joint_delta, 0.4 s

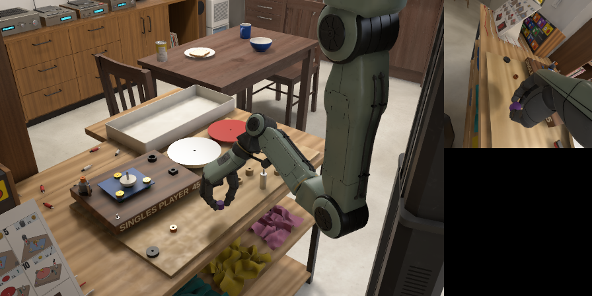R joints 43 -11 118 35 -94 -67, 392 -122 72, 0 0 -100, 86 51 -1, 16, tips 19 37 149, 31 72 150, 8 72 150, -13 49 70. Torso joints 734. Base. Camera 56 831 869, 28 -81 -52, -94 -33 0

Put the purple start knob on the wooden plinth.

R346541525428561717485t502518495i499491497m500492497r500503497 B500500500
